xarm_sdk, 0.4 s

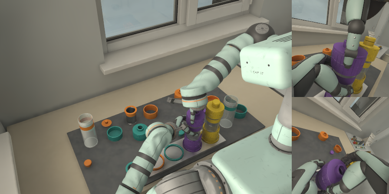R 370 -38 194, 0 0 -100, 56 -83 0, 59, tips 12 4 105, 18 76 106, 3 75 105. L 370 -38 124, -30 -78 -56, -93 36 -1, 52, tips 12 -8 104, 18 -72 105, 3 -73 106. Base. Camera -180 427 886, 69 -33 -65, -45 -89 -3
right.set_servo_cartesian([369.6, -38.3, 194.0, 179.9, 0.0, 34.1])
right.set_gripper_position(623)
right.move_thumb(12.3, 3.6, 104.8)
right.move_index(17.9, 75.8, 105.5)
right.move_middle(3.4, 74.8, 105.0)
left.set_servo_cartesian([370.0, -37.7, 123.9, -179.4, -56.2, -111.7])
left.set_gripper_position(544)
left.move_thumb(12.3, -8.1, 104.4)
left.move_index(17.5, -71.6, 105.2)
left.move_middle(2.8, -73.1, 105.5)
base.move(0.0, 0.0, 0.0)

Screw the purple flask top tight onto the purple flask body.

right.set_servo_cartesian([368.8, -39.0, 194.6, 179.8, 0.1, 25.6])
right.set_gripper_position(458)
right.move_thumb(14.3, 31.6, 101.8)
right.move_index(16.9, 56.7, 104.5)
right.move_middle(3.4, 63.8, 104.0)
left.set_servo_cartesian([369.6, -38.2, 123.9, -179.4, -56.1, -111.7])
left.set_gripper_position(387)
left.move_thumb(13.7, -26.0, 102.4)
left.move_index(17.1, -60.3, 104.4)
left.move_middle(3.3, -68.0, 104.7)
base.move(0.2, 0.1, 0.0)
